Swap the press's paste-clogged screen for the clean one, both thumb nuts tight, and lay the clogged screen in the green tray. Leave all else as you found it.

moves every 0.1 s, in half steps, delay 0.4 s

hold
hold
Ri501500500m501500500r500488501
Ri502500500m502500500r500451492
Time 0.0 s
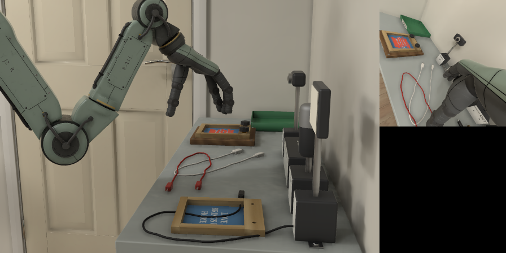C512 R505549539500600500592500539115t519487648i527625649m505626650r484626645e430561507

Ri503500500m502500500r502430465
Rm502500500r503440438
Rr504472444
Rr501494469
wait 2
E490501
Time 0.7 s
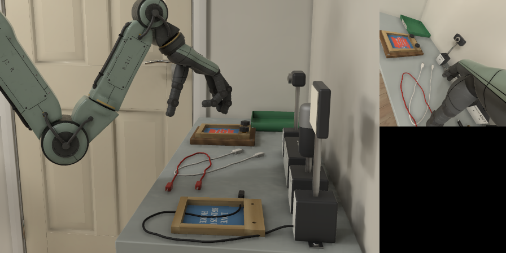C512 R505549539500600500592500539115t519487647i530625649m508626650r487550598e430561507

E466503
E432505
E402507
E383509
E381509
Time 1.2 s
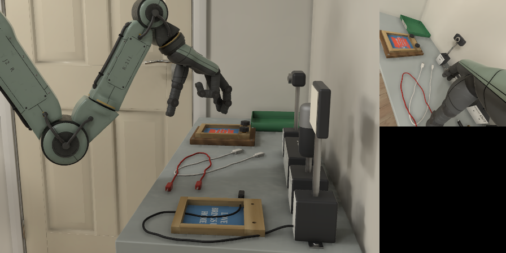C512 R505549539500600500592500539115t519487647i530625649m508626650r486548580e430561507

E396508
E426506
hold
hold
hold
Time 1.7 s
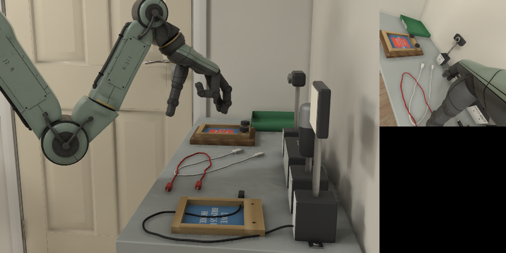C512 R505549539500600500592500539115t519487647i530625649m508626650r486548580e430561507

hold
hold
hold
hold
hold
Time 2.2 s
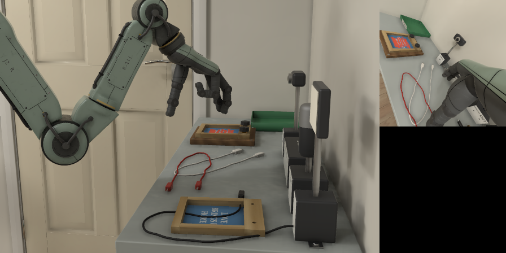C512 R505549539500600500592500539115t519487647i530625649m508626650r486548580e430561507

Re494496499
R500502500e489492495
Re483490494
Re481486492
Re477482493
Re473478491
Re470476490
Re470474490
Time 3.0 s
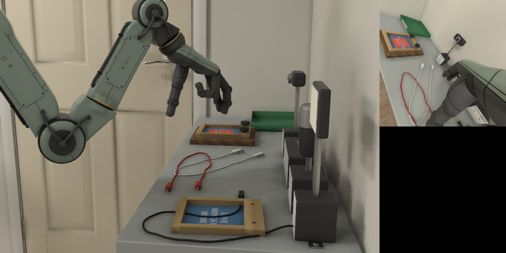C512 R505549539500600500592500539115t519487647i530625649m508626650r486548580e427558506

Re470472490
Re470470490
Re473472491
Re475472491
Re477474493
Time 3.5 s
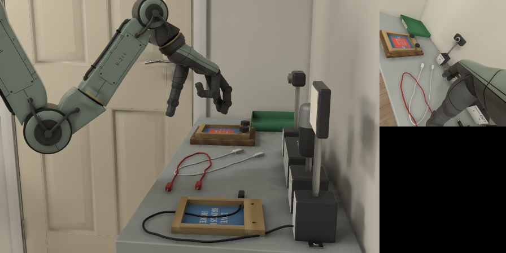C512 R505549539500600500592500539115t519487647i530625649m508626650r486548580e420551503

R500498500e481476494
Re483480494
Re487484496
R500498500
Re496494499
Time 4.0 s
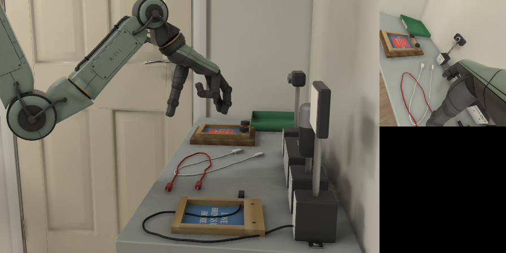C512 R505549539500600500592500539115t519487647i530625649m508626650r486548580e414543501

hold
hold
hold
hold
hold
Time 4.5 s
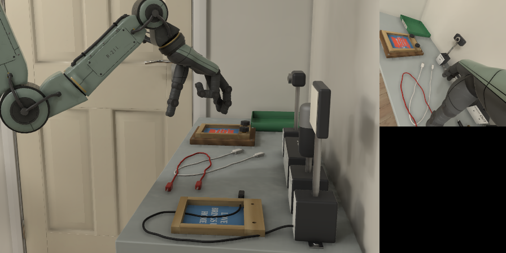C512 R505549539500600500592500539115t519487647i530625649m508626650r486548580e412541500

R502500498 B500500501
B500500502
R500500498 B500500503
R499498496 B501500504
R499498494500502500500 B501500505
R501500494 B501500506
R501500492500502500500 B501500507
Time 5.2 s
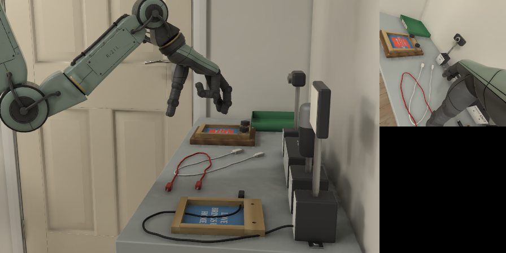C512 R505549539500600500592500539115t519487647i530625649m508626650r486548580e412541501

R501500488500502500500 B501500508
R502500486500502500500 B501500509
R505500485500504500500 B501500510
R504500484 B502500510
R504500482500504500500 B502500511
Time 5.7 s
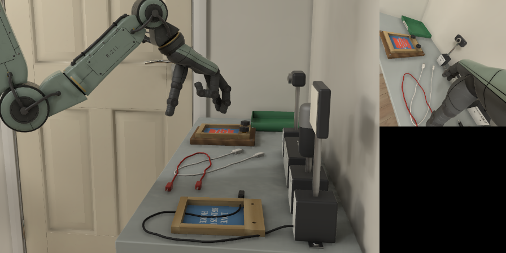C512 R504549540500600500592500539115t519487647i530625649m508626650r486548580e411541501

R504500480500504500500 B502500512
R504500478500504500500 B501500513
R505498476500504500500 B502500514
R505498476500504500500 B502500514
R507500476498506500500 B502500515
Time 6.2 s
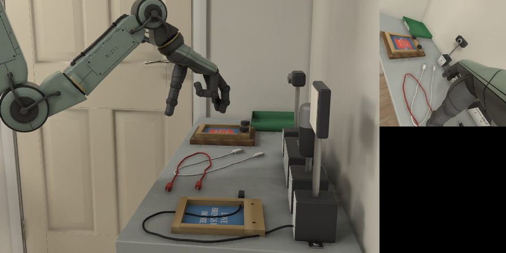C512 R504549541500600500592500540115t519487647i530625649m508626650r486548580e411541502

R507502472498506500500 B502500516
R506500470500506500500 B503500517
R506498470500506500500 B503500517
R508500468500506500500 B502500518
R509500466500506500500 B502500519
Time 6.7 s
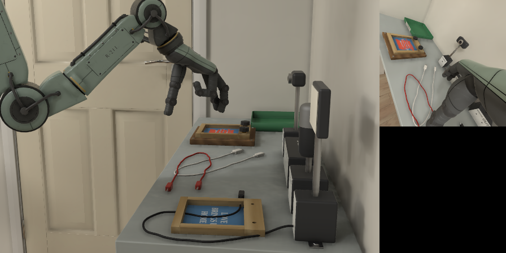C512 R503549542500600500591500541115t519487647i530625649m508626650r486548580e411541503

R507500464500508500500 B503500520
R508500462498508500500 B503500520
R511500463498508500500 B503500520
R511500461500508500500 B503500521
R510500459500508500500 B503500522
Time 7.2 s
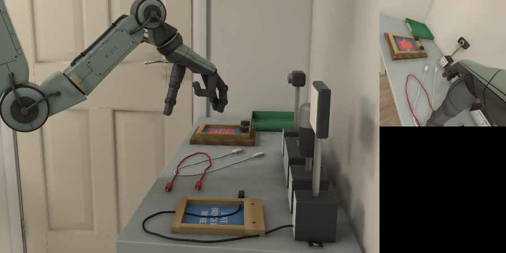C512 R503549543500600501591500542115t519487647i530625649m508626650r486548580e410541505

R511500459500508500500 B503500522
R512500459500508500500 B503500522
R511500457498508500500 B503500523
R511500457498508500500 B503500524
R512498458500508500500 B504500524
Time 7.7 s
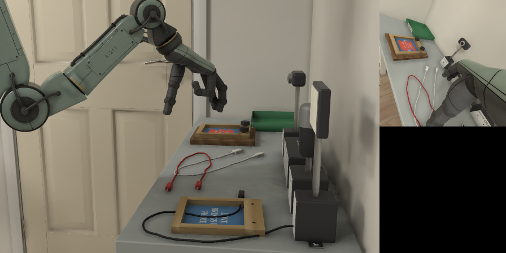C512 R502549544500600500591500542115t519487647i530625649m508626650r486548580e410542506

R511498455500510500500 B504500523
R513500452498510500500 B503500524
R514500452498510500500 B503500524
R510500453500508500500 B503500524
R511500453500508500500 B504500524
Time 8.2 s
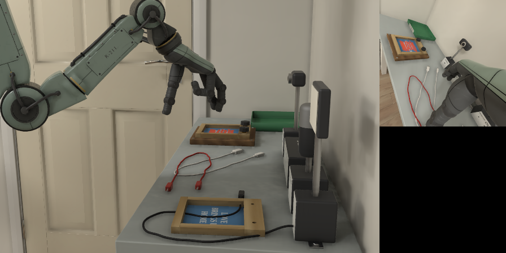C512 R502549545500600501590500543115t519487647i530625649m508626650r486548580e410542509

R512500454500510500500 B504500525
R513500454498510499500 B504500525
R514500454498510499500 B503500525
R513500454500510500500 B503500525
R513500451500510500500 B503500524
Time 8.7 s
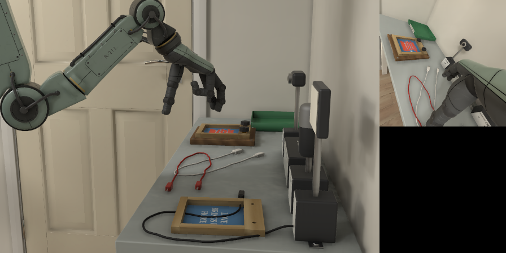C512 R502549545500600500590500544115t519487647i530625649m508626650r486548580e409542510

R512500451498510499500 B504500524
R513500451498510499500 B504500524
R515500454500508500500 B503500524
R514500453500508500500 B503500524
R513500453500510500500 B503500524
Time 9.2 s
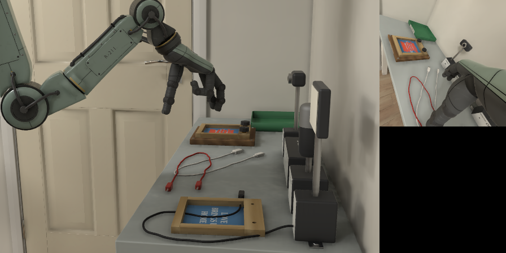C512 R502549546500600500590500544115t519487647i530625649m508626650r486548580e409542512

R511500454498510499500 B504500524
R511500456497510501500 B504500523
R514500457499510502500 B503500522
R514500454500508500500 B503500522
R513500454500508500500 B503500522
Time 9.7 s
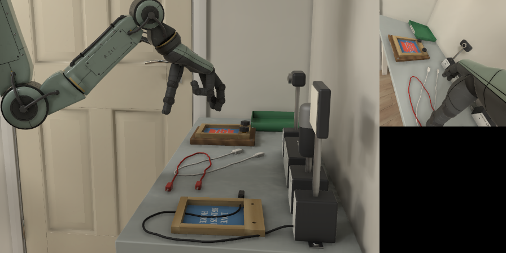C512 R502549546500600501590500544115t519487647i530625649m508626650r486548580e408542514

R511500457498508499500 B503500522
R513500460498508499500 B503500521
R512500459500510500500 B503500520
R512500459500508500500 B503500520
R511500458498508499500 B503500519
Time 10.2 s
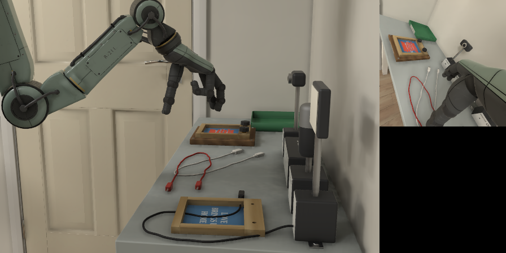C512 R502549546500600500590500544115t519487647i530625649m508626650r486548580e408542516

R511498463498508499500 B502500518
R510498465500508500500 B502500518
R509500464500508500500 B503500518
R510500467500506500500 B503500517
R509500468499506502500 B502500515
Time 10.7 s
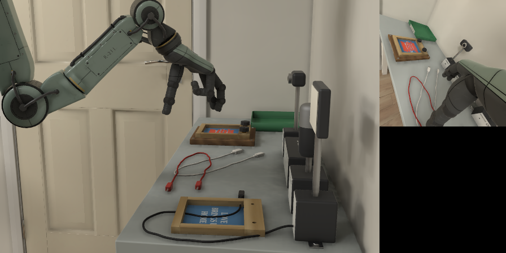C512 R502549546500600500590500544115t519487647i530625649m508626650r486548580e407542518

R511500467499506501500 B502500515
R510500468500506500500 B502500514
R508500471499506499500 B502500513
R507500473499506499500 B502500512
R507500473500506500500 B502500512
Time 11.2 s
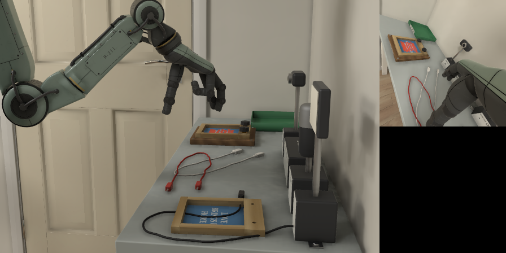C512 R502549546500600500590500544115t519487647i530625649m508626650r486548580e408542519

R507500476500506500500 B501500511
R507500479 B501500510
R505500479500504500500 B501500509
R505500482500504500500 B501500508
R506500483500504500500 B501500508
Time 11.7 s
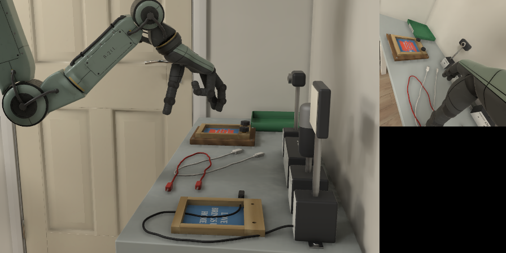C512 R502549545500600500590500543115t519487647i530625649m508626650r486548580e407542520

R505498485 B501500507
R503500486499502501500 B501500505
R503500486499504501500 B501500504
R503500489 B501500503
R502500493 B500500503
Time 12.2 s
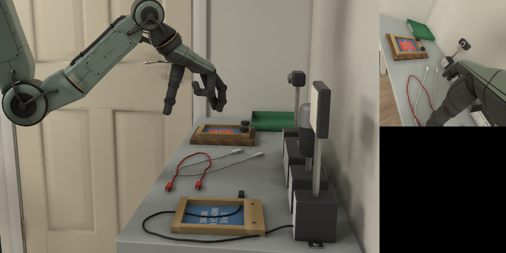C512 R502549544500600501590500543115t519487647i530625649m508626650r486548580e407542520

R500500494
R500500494499502499500
R502500496
R503500497
hold
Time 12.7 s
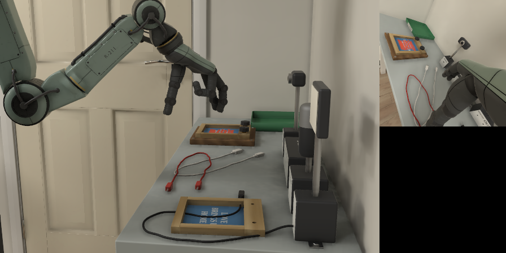C512 R503549543499600500591501542115t519487647i530625649m508626650r486548580e408541520

hold
hold
B502500500
B506500498
B513500496
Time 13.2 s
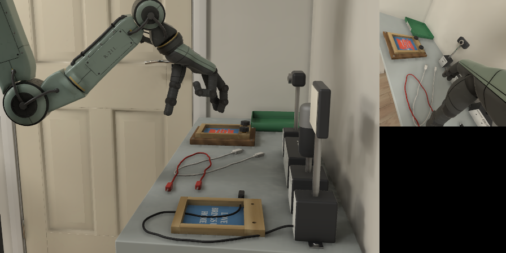C512 R503549542500600499591500542115t519487647i530625649m508626650r486548580e408541520

B521500493
B528500491
B534500489
B539500488
B544499486
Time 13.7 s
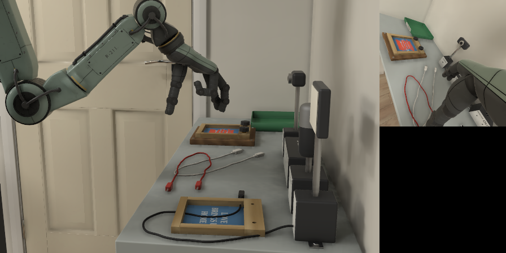C512 R505549546500600500591500541115t519487647i530625649m508626650r486548580e409541525

B549499484
B554499484
B557499483
B559499481
B561499481
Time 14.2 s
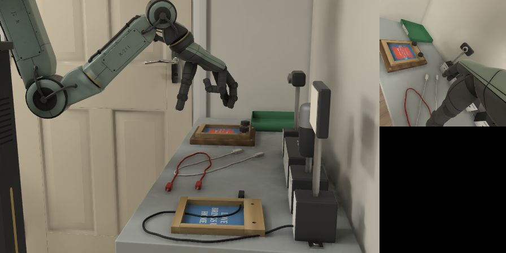C512 R512549562500600500593500536115t519487647i530625649m508626650r486548580e416541546

B563499480
R501500499 B563499480
B562499481
R500500500 B560499481
B558499481
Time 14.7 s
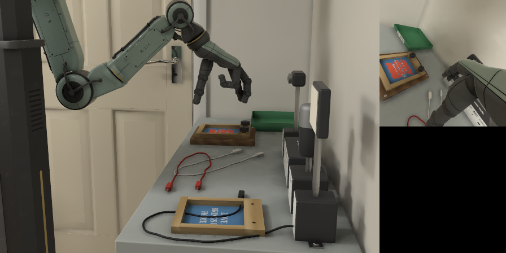C512 R524549584500600499596500529115t519487647i530625649m508626650r486548580e427541575

B555499482
B552499484
B547499486
B542499487
B537499489
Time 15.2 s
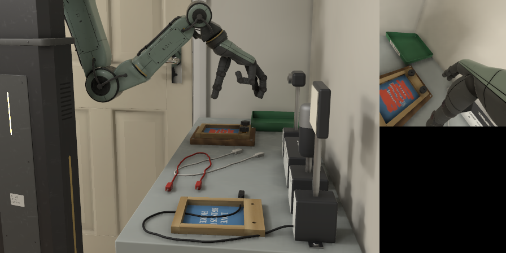C512 R538549606500600499598500522115t519487647i530625649m508626650r486548580e440541604

B531500491
B524500494
B517500494
B510500496
hold
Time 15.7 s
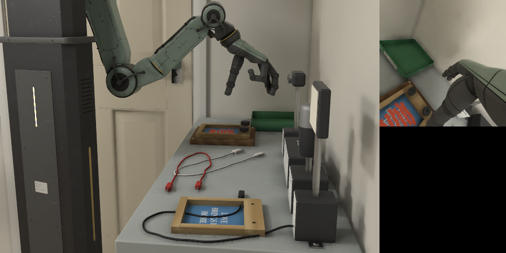C512 R548549620500600499599500517115t519487647i530625649m508626650r486548580e450541623

hold
hold
hold
hold
R498508496500510500500t500502501i500495501m500498500
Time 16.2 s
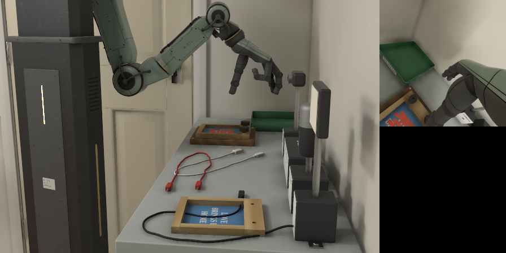C512 R551549623500600499599500516115t519487647i530625649m508626650r486548580e453541627

R494518491500522500500t500505501i500492501m500494500
R490524489501534498500t500508501i500490500m500491500
R490530486501542498500t500511501i500490500m500490500
R489534484500546500500t500510501i500490500m500490500
R489536484500550500500i500490500m500489500
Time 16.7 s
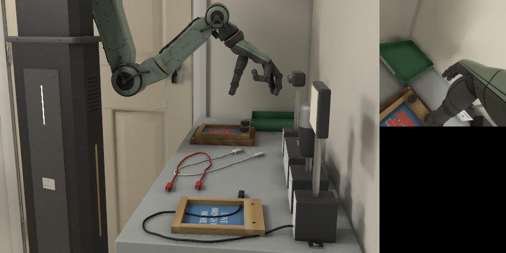C512 R550551622500600500600500508114t520488648i530620650m508623650r486548580e450542627

R488534482500552500500t500504499i500489500m500489500
R486532481497552501500t500503498i500489500m500489500
R486530484497552501500t500506499i500495500m500489500
R488528485500550500500t500508500i500495500m500495500
R490522486500544500500t500510500m500495500
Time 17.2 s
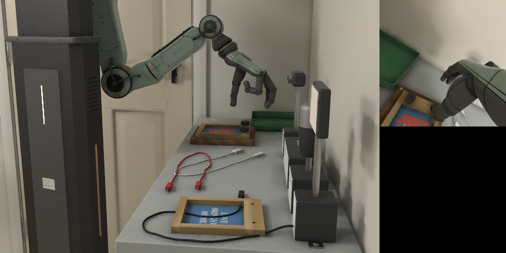C512 R547560617500600501593500463084t520502650i530603650m508607650r486548580e442544630

R490516489500536500500t500510500
R493510493500526500500t500510500i500494500m500493499r500500498
R494506494499518502500t500499500i501499500m500499500r500500499
R498502496499510502500t500499500
Rt500500499r500500501
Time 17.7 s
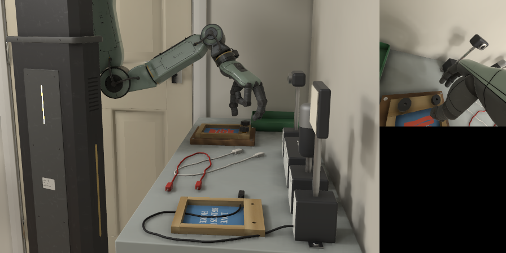C512 R544567613500600501568500426063t520514649i530595650m508596650r486548580e441544632

Rt500502500i500501500
Rt500502500
R499502502t500502500i500498500m500498500
R497514501t500505500i500494500m500495500
R496526500t500508500i500491500m500491500
R497530501t500510500i500489500m500490500
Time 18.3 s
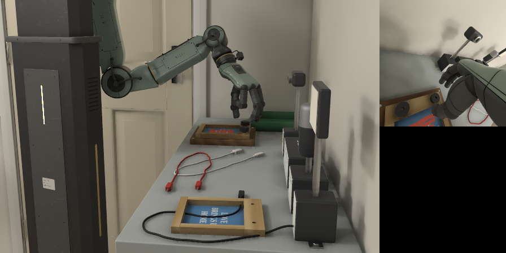C512 R543568612500600500561500421058t520517649i531594650m508595650r486548580e442544632

R499528502t500510500i500494500m500495500
R499522502t500503500i500496500m500495500
R494518498t500503500
R469510489t500508498i499494499m500495499r500500499
R449504486t500501500i500499500m500499500r501500500
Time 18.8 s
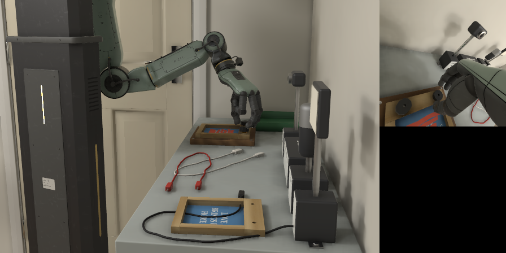C512 R542574612500600500561500421037t520528649i531583650m508584650r486548580e439544632

R485502519t499500500r501500500
R539502554i499497499r500500501
R574500551t500499500i500492498r499500500
R576502526i499489498
R537502483i500497500m501493498
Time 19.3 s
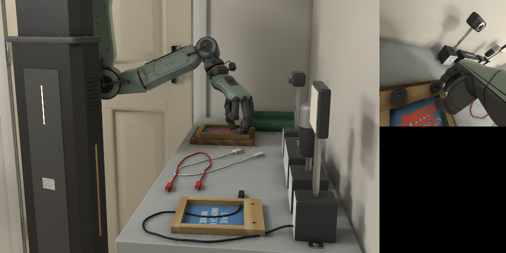C512 R537577612500600500560500420033t520532648i531588651m508580650r487548580e433545632

R490498446i500501500
R445494434m501500500
R421498449m500501500
R432500484t490508499
R465500525
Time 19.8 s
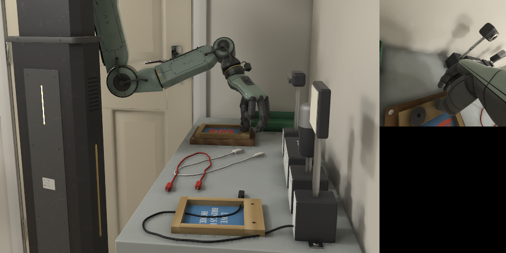C512 R548577612499600500561500421030t520531648i531580650m508581650r486548580e444543632

R513500554t499501500
R555500566t501500500
R576502552
R573502523i500490499
R535500482i500497500m500493499
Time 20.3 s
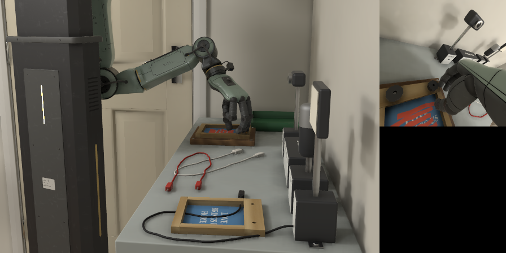C512 R536576611500600500560499420034t518531649i530586650m508582650r486548580e432545632

R490498446i500500501m500498500
R447498435i500501500
R423498450i500501500
R430500483t490507499
R461500523t496506499
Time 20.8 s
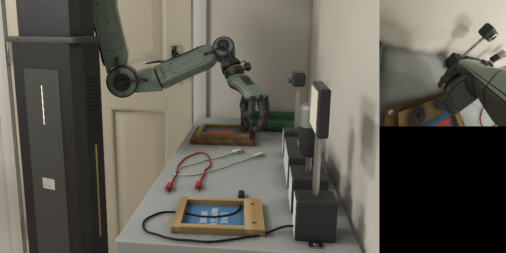C512 R548577612499600500561500421030t520531649i531580650m508581650r486548580e444543632

R512502555t499501500
R555502566
R578502553t501500500
R575502524t501500500i500490499
R535500482i500497500m501493498
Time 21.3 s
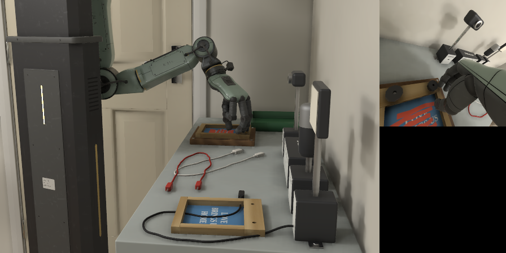C512 R536576611500600500560499420033t519531649i530586651m508581650r486548580e432545632

R490498446i500499500m500499500
R447496435i500501500
R423498450
R430502483t490507499
R463500524t496506499
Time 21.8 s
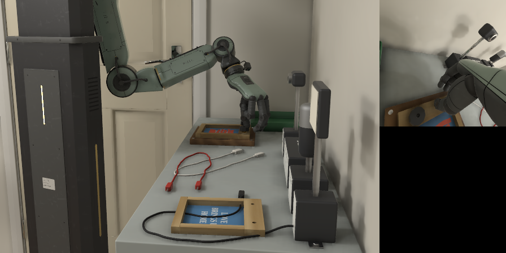C512 R548577612499600500561500421030t520531649i531580650m509581650r486548580e444543632

R512500555t499502500
R555502566
R578502553t501500500
R574502526t501499500i500491498
R535500482i500498500m501493498
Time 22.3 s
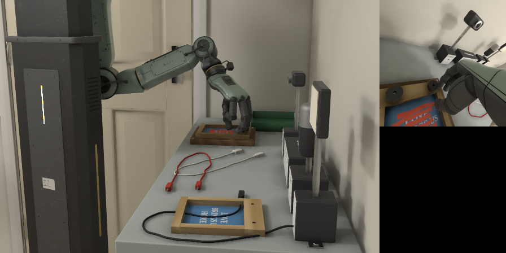C512 R536576611500600500560499420033t519531649i530587651m508581650r486548580e432545632

R490498446m500498499
R447498435
R425500447m500501500
R444502466t491507499
R482500488t496506499
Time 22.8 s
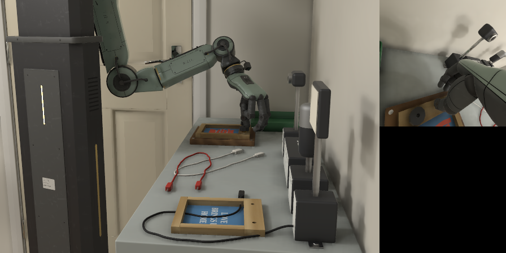C512 R548576612499600500561500421031t520531649i531581650m508581650r486548580e444543632

Rt499502500
hold
hold
hold
hold
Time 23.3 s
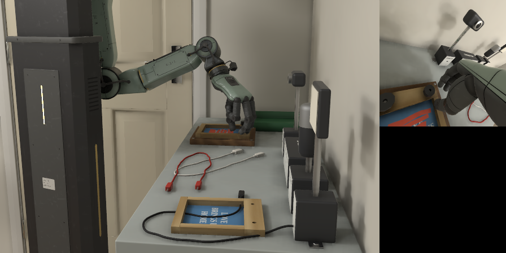C512 R538576605500600500561500421031t519531649i531581650m508581650r486548580e434544631

R500500500
hold
hold
R484500518
R478500538
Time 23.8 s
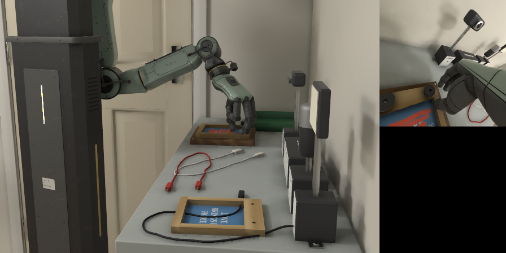C512 R538576605500600500561500421031t519531649i531581650m508581650r486548580e434544631

R512500558
R553500565
R579500551
R575502527i499489498
R535500482i500497499m500492498
